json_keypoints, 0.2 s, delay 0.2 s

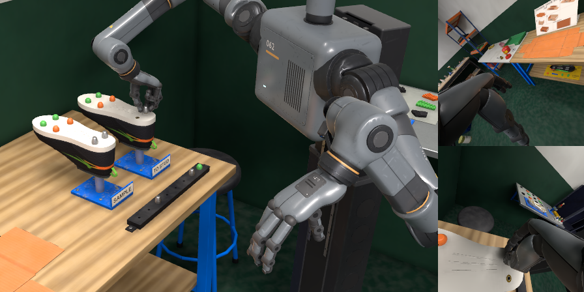R 314 -442 197, 1 0 -100, -99 -15 -1, 7, tips 16 33 123, 24 53 124, 6 59 124, -14 43 56. L 413 472 382, 0 0 -100, -100 0 0, 96, tips 17 13 122, 29 -106 123, 6 -107 125, -18 -107 121. Base. Camera 879 1078 978, -42 -77 -49, -89 45 5
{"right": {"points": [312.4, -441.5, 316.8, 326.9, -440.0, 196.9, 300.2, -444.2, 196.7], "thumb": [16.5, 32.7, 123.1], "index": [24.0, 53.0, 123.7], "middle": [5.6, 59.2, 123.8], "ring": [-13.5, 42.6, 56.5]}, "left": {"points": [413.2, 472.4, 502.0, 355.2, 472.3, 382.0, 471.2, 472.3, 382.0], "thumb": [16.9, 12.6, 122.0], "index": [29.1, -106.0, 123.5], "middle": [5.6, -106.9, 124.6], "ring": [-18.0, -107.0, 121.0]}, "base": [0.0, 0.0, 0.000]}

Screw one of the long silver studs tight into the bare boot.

{"right": {"points": [307.8, -438.0, 314.5, 314.9, -445.7, 194.5, 301.3, -431.0, 194.5], "thumb": [16.6, 45.0, 119.4], "index": [24.0, 50.8, 122.9], "middle": [5.6, 52.1, 120.9], "ring": [-13.5, 42.7, 56.4]}, "left": {"points": [412.7, 472.0, 502.4, 354.7, 471.9, 382.4, 470.7, 472.0, 382.3]}}
